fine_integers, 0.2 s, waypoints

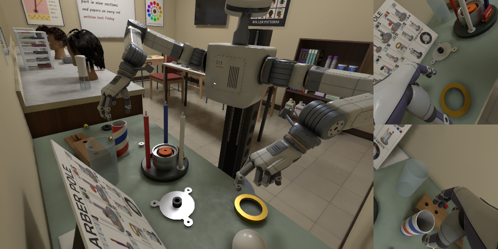R 593 -176 181, 0 0 -100, 100 5 0, 68, tips 15 6 124, 24 88 126, 6 88 125, -10 40 66, -21 40 59. L 489 341 107, 0 0 -100, -76 64 0, 96, tips 15 12 123, 24 -105 125, 6 -106 125, -10 -41 66, -22 -39 60. Base. Camera 932 446 470, -69 -58 -44, -66 75 5
59312,-17580,18091,21628,22757,-39,6770,1489,557,12440,2395,8813,12568,646,8840,12528,-1012,4047,6614,-2135,3951,5908,48947,34127,10681,13233,-28474,-6,9600,1456,1175,12306,2364,-10490,12460,639,-10610,12479,-1010,-4066,6591,-2167,-3856,5972,0,0,0

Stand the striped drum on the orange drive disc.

59385,-17513,16391,21628,22758,-40,6816,1497,527,12439,2393,8833,12567,642,8879,12527,-1015,4051,6631,-2171,3954,5844,48951,34104,10689,13155,-28564,-131,9519,1459,1186,12351,2360,-10523,12439,639,-10610,12476,-1012,-4070,6603,-2141,-3857,5977,18,-29,-2
